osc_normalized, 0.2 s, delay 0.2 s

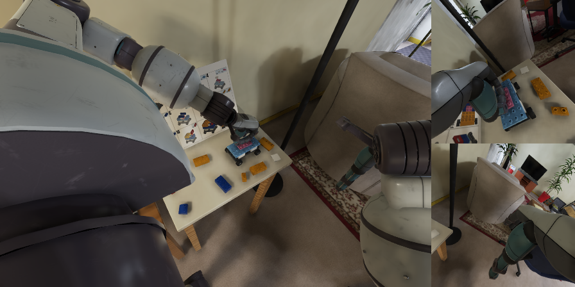R 597 73 999, 0 0 -100, 100 0 0, 119, tips 21 -14 152, 30 130 154, 6 130 155. L 492 412 826, 0 0 -100, -100 -2 0, 0, tips 24 -48 133, 28 -65 136, 9 -54 92. Base. Head 58 53. Camera 143 63 1457, 31 51 -80, 85 -52 0

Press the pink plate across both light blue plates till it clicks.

[0.000, 0.000, 0.000, 0.000, 0.000, 0.000, -1.00, 0.000, 0.000, 0.000, 0.000, 0.000, 0.000, 0.000, 0.000, 0.000, 0.001, 0.000, -0.035, 0.000, 0.000, 0.000, 1.00, -0.006, 0.010, 0.004, -0.006, -0.009, 0.003, 0.000, -0.001, -0.020, 0.000, 0.000, 0.000, 0.000, 0.000]
